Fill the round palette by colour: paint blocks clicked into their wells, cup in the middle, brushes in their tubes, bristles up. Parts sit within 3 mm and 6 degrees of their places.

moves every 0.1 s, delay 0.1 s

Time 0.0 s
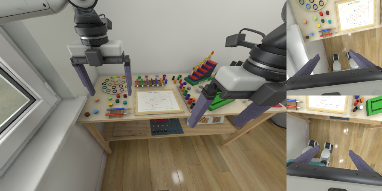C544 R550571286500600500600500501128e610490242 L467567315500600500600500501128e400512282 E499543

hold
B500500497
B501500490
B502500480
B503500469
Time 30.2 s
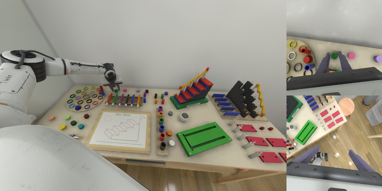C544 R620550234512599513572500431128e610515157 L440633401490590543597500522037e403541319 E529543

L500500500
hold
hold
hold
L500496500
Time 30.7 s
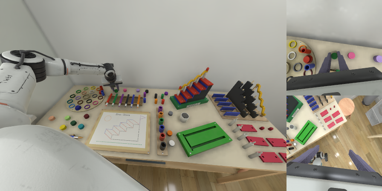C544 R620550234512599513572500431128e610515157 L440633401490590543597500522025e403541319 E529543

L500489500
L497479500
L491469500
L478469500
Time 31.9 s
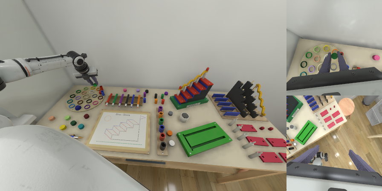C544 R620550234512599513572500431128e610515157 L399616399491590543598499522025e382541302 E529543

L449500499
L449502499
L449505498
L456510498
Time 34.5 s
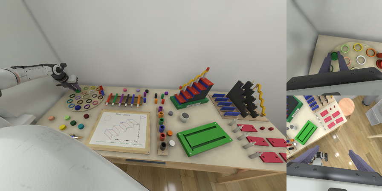C544 R620550234512599512572500431128e610515156 L363631397490590542597500522025e380545298 E529543

hold
L500497500
L500500500
hold
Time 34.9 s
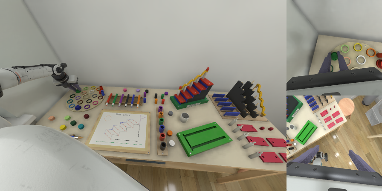C544 R620550234512599513572500431128e610515157 L363631398490590542598500522025e380545299 E529543

L500501499
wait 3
L500501499500500500512
hold
hold
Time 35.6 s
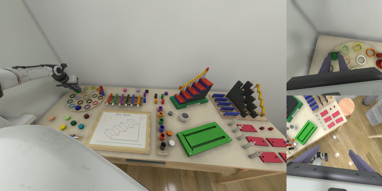C544 R620550234512599513572500431128e610515157 L363632398490590543597500522025e380545299 E529543

hold
hold
hold
L499499500
L499492500
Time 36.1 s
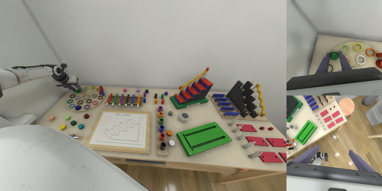C544 R620550234512599513572500431128e610515157 L363632398490590543598500522037e380545299 E529543

L501483499
L504476489
L506473478
L508479463
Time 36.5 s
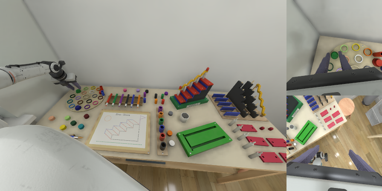C544 R620550234512599513572500431128e610515157 L364625396490590543598500522037e377544295 E529543

L510488452e477508450
L512495447
L513500446
L512501445
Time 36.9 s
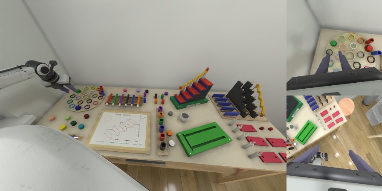C544 R620550234512599512572500431128e610515157 L368619377490590543597500522037e367547273 E529543

L513501445
L513501445e497502448
L512502446e501503449
L510502453e504502457
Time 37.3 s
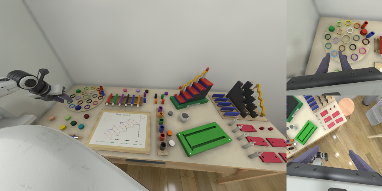C544 R620550234512599513572500431128e610515157 L373618352490589544597500523037e364548250 E529543

L509503463
L506506476
L503506487
L502504495
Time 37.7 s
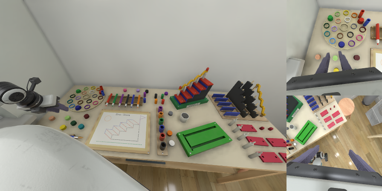C544 R620550234512599513572500431128e610515157 L377619336490590543597500522037e366548235 E529543

L501502499
hold
hold
hold
L500509500
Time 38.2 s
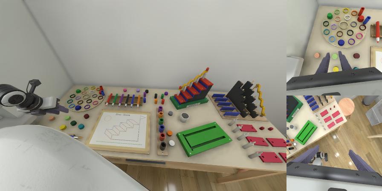C544 R620550234512599513572500431128e610515157 L377620335490590543597500522037e366548234 E529543

L499518500
L500523500
L500523500e500508503
L500518499
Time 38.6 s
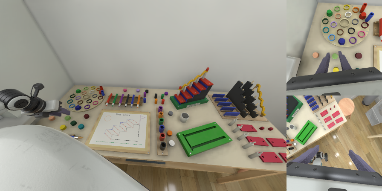C544 R620550234512599513572500431128e610515157 L377627335490590543598500522037e366549235 E529543

L500512499
L500506500
hold
hold
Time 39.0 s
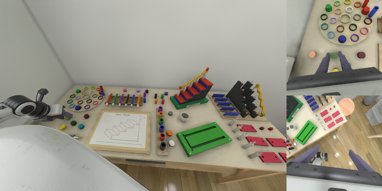C544 R620550234512599513572500431128e610515157 L377633335490590543597500522037e366551236 E529543

hold
hold
L500500500500500500463
hold
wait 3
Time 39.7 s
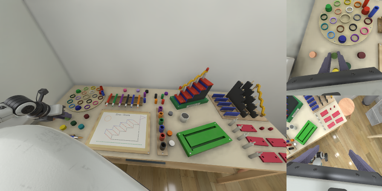C544 R620550234512599513572500431128e610515157 L377633335490590543597500522025e366551236 E529543

hold
L500496500
L500489500
L500480503
L500471508e499495503
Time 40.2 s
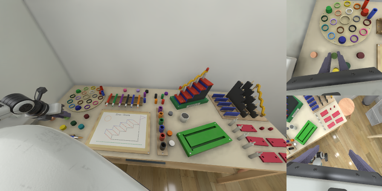C544 R620550234512599513572500431128e610515157 L377630335490590543597500522025e366550235 E529543

L500470519e497497514
L499476534e495499530
L498484544e496499544
L498492548e498499546
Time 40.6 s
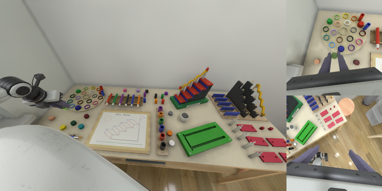C544 R620550234512598513572500431128e610515157 L377618346491590542598500522025e364548242 E529543

L498496549e501498546
L498499549e504497545
L498500549e508496547
L498500549e511497546
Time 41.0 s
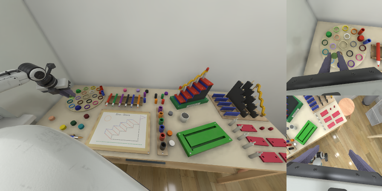C544 R620550234512598513572500431128e610515157 L376616368491590542598500522025e365547264 E529543

L498500549
L497500548
L497502548
L497506548
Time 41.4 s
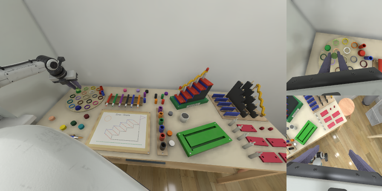C544 R620550234512598513572500431128e610515157 L375616389491590542598499522025e371545284 E529543

L497511542
L498515533
L498517520
L498514509
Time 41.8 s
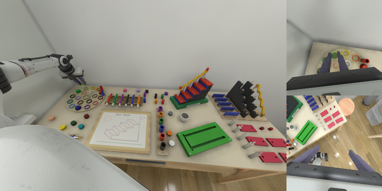C544 R620550234512598513572500431128e610515157 L375622406491590542598500522025e383543303 E529543

L498509502
hold
hold
hold
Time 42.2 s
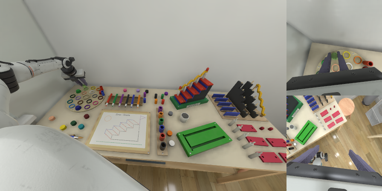C544 R620550234512599513572500431128e610515157 L374625407490590543597500522025e386545306 E529543

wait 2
L500507500
L500513500
L500515499
L500515499
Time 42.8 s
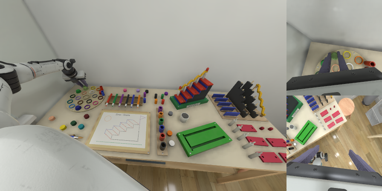C544 R620550234512599513572500431128e610515157 L374629407490590543597500522025e387546307 E529543

L501520499
L501525498
L500527498
L500524497
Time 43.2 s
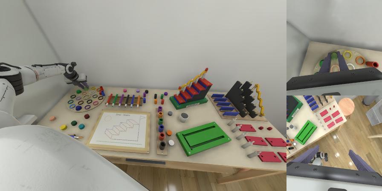C543 R620551234511598513572501431128e609515158 L373632409490588546597499523026e387548309 E529543

L500511498
L500498499
L500496499
L500495500
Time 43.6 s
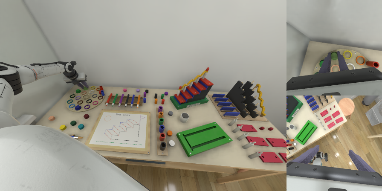C544 R620550234512599512572500431128e610515156 L374631407490590543598500522025e388547306 E529543

hold
hold
L500498500
L500500500
hold
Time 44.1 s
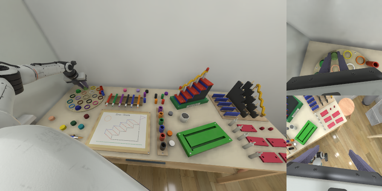C544 R620550234512599512572500431128e610515157 L374632407490590543598500522025e388547307 E529543

hold
L500501499500500500512
hold
hold
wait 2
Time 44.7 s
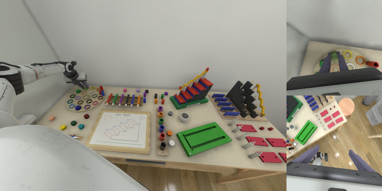C544 R620550234512599513572500431128e610515157 L374632407490590543598500522032e388547307 E529543

L500500500
L500498500
L500492500
L502484500
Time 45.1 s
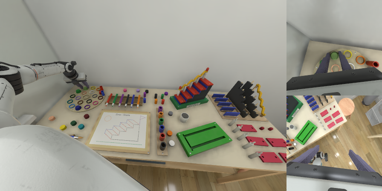C544 R620550234512599513572500431128e610515157 L374631407490590542598500522037e388547307 E529543

L510476500
L520473499499500500500
L534479498498501500500
L546488498498501499500
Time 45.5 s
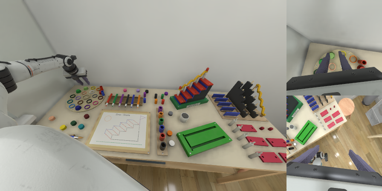C544 R620550234512598513572500431128e610515157 L381621407490590542598500522037e385544305 E529543

Re500501500 L552496498497501499500e508493508
L553500497497502499500
L553500497497502499500
L552501496496502499500
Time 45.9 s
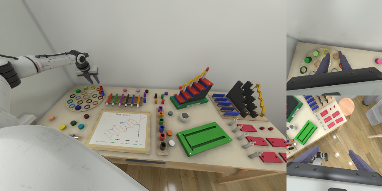C544 R620550234512599512572500431128e610515157 L403619406492592539598500520037e388541308 E529543

L552501497496502499500
L553500497497502499500
L553500497497502499500e524493516
L552500497497502500500e527493517
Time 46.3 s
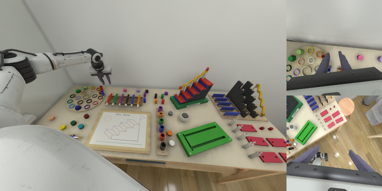C544 R620550234512599513572500431128e610515157 L427619404494594534599500517037e396541314 E529543

L552500498497502500500
L551501497497501499500
L544501497498501499500
L535501498
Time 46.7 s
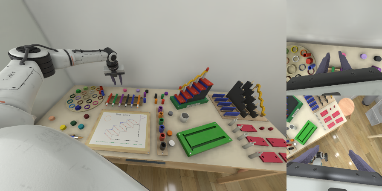C544 R620550234512599513572500431128e610515157 L450619403495595530599500515037e409539322 E529543

L522504499499501500500
L511506499
L504504500
hold
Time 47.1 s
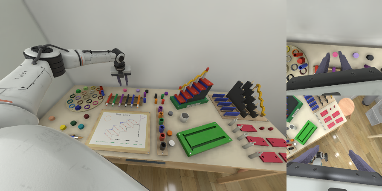C544 R620550234512599513572500431128e610515157 L458621402495596529599501514037e416540325 E529543

hold
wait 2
L500508500
L500517500
L500524500
